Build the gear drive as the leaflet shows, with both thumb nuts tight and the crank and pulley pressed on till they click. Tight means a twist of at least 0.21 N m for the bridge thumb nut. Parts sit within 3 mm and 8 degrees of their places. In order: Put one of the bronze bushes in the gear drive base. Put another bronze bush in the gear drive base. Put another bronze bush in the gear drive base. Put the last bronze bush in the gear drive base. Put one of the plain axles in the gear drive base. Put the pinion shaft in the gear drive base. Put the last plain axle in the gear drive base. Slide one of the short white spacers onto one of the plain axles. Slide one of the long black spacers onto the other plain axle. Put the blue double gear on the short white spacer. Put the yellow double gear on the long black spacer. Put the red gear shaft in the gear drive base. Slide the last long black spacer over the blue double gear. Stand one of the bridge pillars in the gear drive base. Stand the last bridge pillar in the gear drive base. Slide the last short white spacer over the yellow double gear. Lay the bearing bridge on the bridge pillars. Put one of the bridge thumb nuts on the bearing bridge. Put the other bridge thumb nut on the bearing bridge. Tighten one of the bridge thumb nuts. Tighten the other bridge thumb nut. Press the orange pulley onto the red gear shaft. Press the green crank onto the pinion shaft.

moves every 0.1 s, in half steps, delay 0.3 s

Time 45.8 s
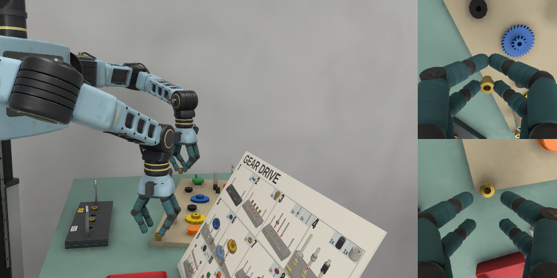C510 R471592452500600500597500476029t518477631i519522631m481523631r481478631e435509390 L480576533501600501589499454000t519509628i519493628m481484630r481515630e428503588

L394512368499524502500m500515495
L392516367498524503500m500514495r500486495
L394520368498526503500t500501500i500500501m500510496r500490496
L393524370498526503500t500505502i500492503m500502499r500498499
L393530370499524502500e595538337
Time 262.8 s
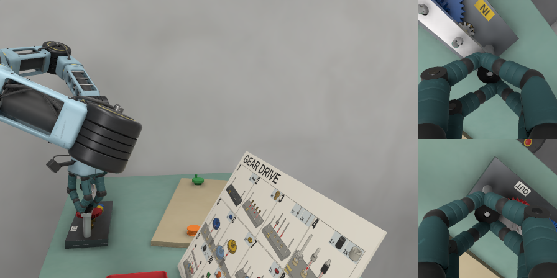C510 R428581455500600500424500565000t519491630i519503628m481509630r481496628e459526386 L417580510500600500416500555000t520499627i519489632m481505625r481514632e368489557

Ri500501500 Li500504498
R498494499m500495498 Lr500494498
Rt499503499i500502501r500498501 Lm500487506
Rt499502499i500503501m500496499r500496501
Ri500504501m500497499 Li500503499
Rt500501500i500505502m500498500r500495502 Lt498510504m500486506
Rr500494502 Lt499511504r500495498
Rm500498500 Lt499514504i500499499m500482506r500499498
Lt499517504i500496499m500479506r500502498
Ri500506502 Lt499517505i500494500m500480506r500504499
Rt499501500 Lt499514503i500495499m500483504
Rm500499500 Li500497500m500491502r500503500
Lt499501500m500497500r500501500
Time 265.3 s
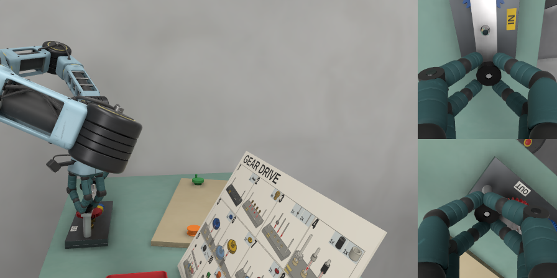C510 R428581455500600500424500565000t519490631i519503629m481510631r481496629e459526386 L416581510500600500402500481009t518513631i519488631m481487631r481513631e368489557

L498498496499570497500r500486493
L499498497498612499500i500509496
L499496497500634500500m500509496e504496498
L498496496500616500500t499495498i500511495m500509496r500486494
L498496496500574500500r500486494
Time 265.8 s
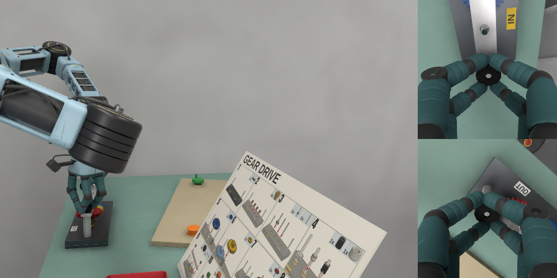C510 R428581455500600500424500565000t519490631i519503629m481510631r481496629e459526386 L416581510500600500401500487000t519508629i519493629m481493629r481511630e368489557

Li500512495
hold
hold
hold
Rt500500499i500507502m500499499r500493502 Lt499501501i500512495m500500501r500488495
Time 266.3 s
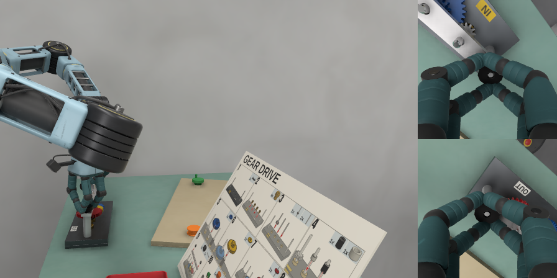C510 R428581455500600500424500565000t519490631i519503629m481510631r481496629e459526386 L417581510500600499416500554000t520502627i519492630m481501625r481509630e368489557

Rt500497500i500510503m500503500r500490503 Lt499507502i500503498m500493503r500497498
Rt500493500i500514503m500506500r500487503 Lt499513504i500494500m500484505r500506501
Rt500493500i500515502m500507500r500486502 Lt499515504i500491501m500481505r500509501
Rt500495500i500518503m500506500r500484503 Lt499514503i500491501m500480505r500509501
R497494501500508500500i500520504m500503500r500481504 Lt498510502m500485503r500508501
Ri500523505r500478505 Lt498503500m500495501
Ri500526505r500475505 Lt499499500i500499500m500501500r500501500
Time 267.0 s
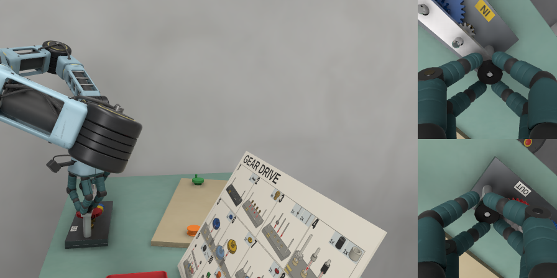C510 R428581455500600500424500564003t519484631i519503628m481515631r481496628e459526386 L417581510500600499416500554009t520512630i519487630m481492628r481513630e368489557

Ri500529505r500472505 Lr500499500
Ri500532505r500469505 Lt500498500r500498500
Ri500535506r500467506
Ri500538506r500464506
Ri500541506r500462506
Ri500532503r500479503
Ri500494500r500509499
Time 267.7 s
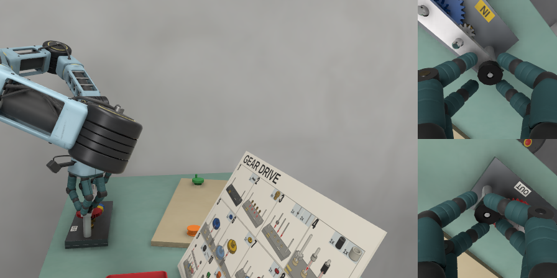C510 R428581455500600500424500565006t519482631i519504626m481518631r481495626e459526386 L417581510500600500416500555020t518518631i519482631m481482631r481518631e368489557

Ri500481499r500518499
R499488497i500480499r500516498 L498488499
R499470497 L497468498
R505444503t500494500i500500499m500507500r500498499 L499442504501498498500t500512500i500489500m500489500r500512500
R517422511500498500500 L503420514500492500500
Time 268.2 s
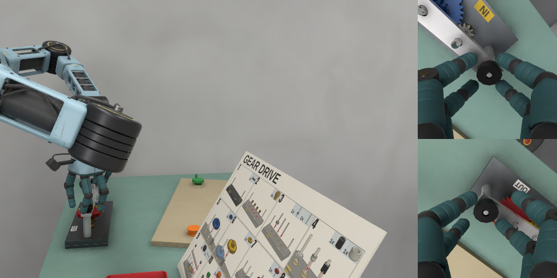C510 R428580455500600500426500567032t519482631i519530633m481518631r481473632e459526386 L417581510500600499416500554020t518518631i519482631m481482631r481518631e368489557

R545426533500494500500 L511420548500476500500t500509500
R582454560500490500500 L523440595500450500500
R614492582500488500500i500501500 L534468636500428500500m500498500e442514521
R626524592500486500500 L541490658502416501500e463526516
R624554588501488498500 L542504663502414501500e478526512
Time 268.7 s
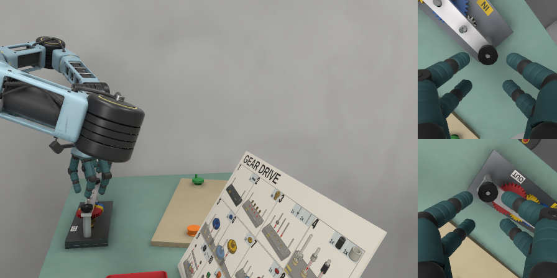C510 R431569457500600500425500566031t519476631i519523631m481524631r481476631e461521388 L417569513500600500414501550041t518529631i519472631m481472631r481528631e363485558

R613582579502488497500 L541514665502414501500e497520505
R591596562502490497500 L540520662502414501500
R561600539 L538530661503414499500
R533578520 L539542657503416499500
R511548505 L537556653503420499500
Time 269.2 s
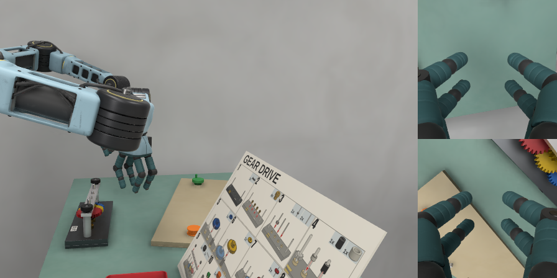C510 R453572474498600499420499560032t519476631i519524631m481525631r481476631e461520399 L425566541500600499400500501043t518530631i519471631m481471631r481530631e354488561

R503518499 L533568631503432499500
L523576595506450499500
L514566555506470499500
L506540523
L501516506
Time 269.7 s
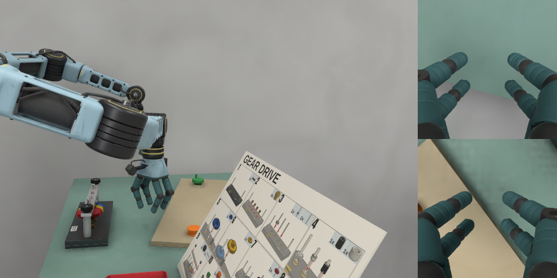C510 R464589481499600499418500557032t519476631i519524631m481525631r481476631e459525405 L434576578499600497421498439043t518530631i519471631m481471631r481530631e364496559

L498502499504498498500
hold
hold
hold
hold
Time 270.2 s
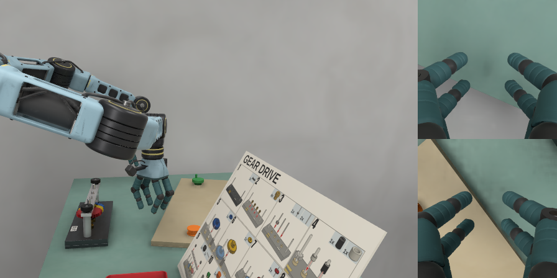C510 R464589481500600500418500557032t519476631i519524631m481525631r481476631e459525405 L436584585500600499430499429043t518530631i519471631m481471631r481530631e370502557

L499498497
R499500497
R499502497
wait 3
B501500499
B507502490
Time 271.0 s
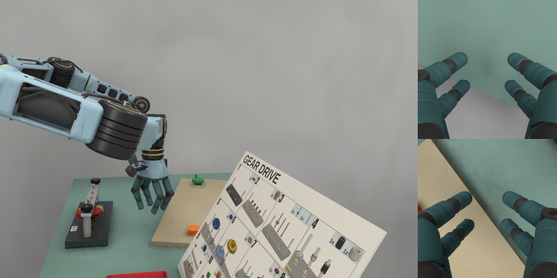C510 R464589481500600500418500557032t519476631i519524631m481525631r481476631e459525405 L436584586500600500430500428043t518530631i519471631m481471631r481530631e370502557

B518505475
B530508458
B540510446
B544511441
B543511442
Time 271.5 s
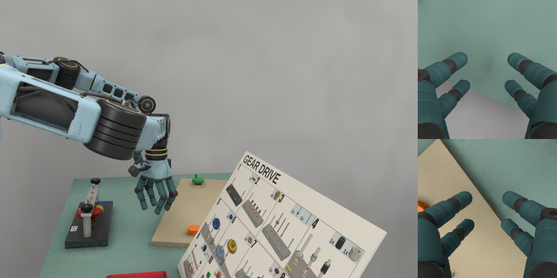C510 R469589479500600500420500561032t519476631i519524631m481525631r481476631e460525404 L446584584501600500427501432043t518530631i519471631m481471631r481530631e376503559

B536509450
B526506464
B513503482
hold
hold
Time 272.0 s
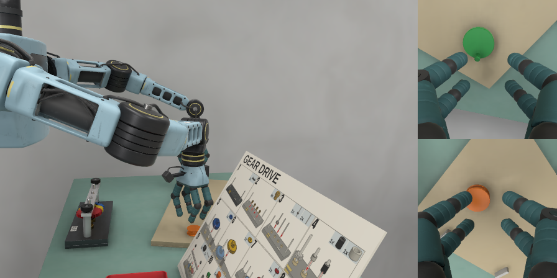C510 R493590469499600500434500575032t519476631i519524631m481525631r481476631e468525397 L491585577500600500415500447043t518530631i519471631m481471631r481530631e416502566

hold
hold
hold
hold
hold
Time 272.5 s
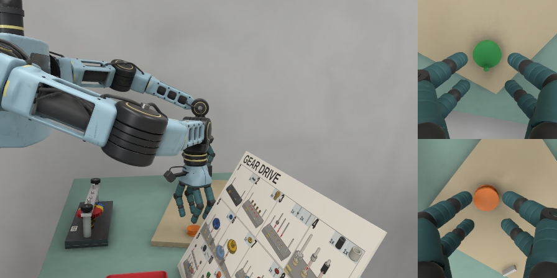C510 R493589468500600500435500576032t519476631i519524631m481525631r481476631e469525395 L493584576500600500414500449043t518530631i519471631m481471631r481530631e422502566

hold
R495512497 L492510497
R495528497 L492524497
R496546495 L492538497
R498550496t500506500i500494500m500494500r500506500 L495544497
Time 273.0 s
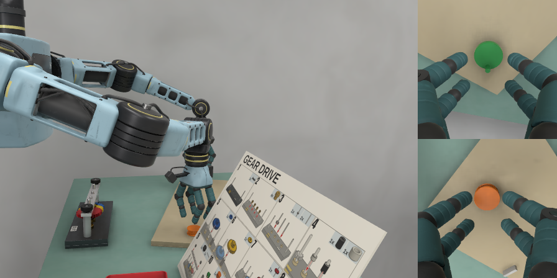C510 R494589468500600500435500576032t519476631i519524631m481525631r481476631e469525396 L494584576500600500414500449043t518530631i519471631m481471631r481530631e422502566

R498540496t500512500i500488500m500487500r500512500 L497548498
R497522498t500512500i500488500m500487500r500512500 L497546498t500494500i500506500m500506500r500494500
R498508499t500503499i500495499m500495499r500505499 L498534499t500498500i500502500m500502500r500498500
Rt500504497i500491496m500491496r500508496 L499520497t500495499i500508499m500508499r500492499
Rt499508495i500485493m500485493r500515493 L499508497t500495500i500505500m500505500r500495500
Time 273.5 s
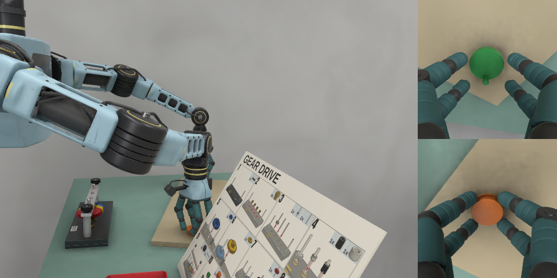C510 R494598467499600500435500576022t519482631i519519631m481520631r481481631e468529397 L493592576500600500414500449043t518530631i519471631m481471631r481530631e423506565

Rt499509496 Lr500495500
Lt500501500i500499500m500499500r500495500
Ri500490496m500490496 Lt500497499i500505499m500505499r500495499
Rt500506498 Lt500493498i500512497m500512497r500489497
Lt500492498
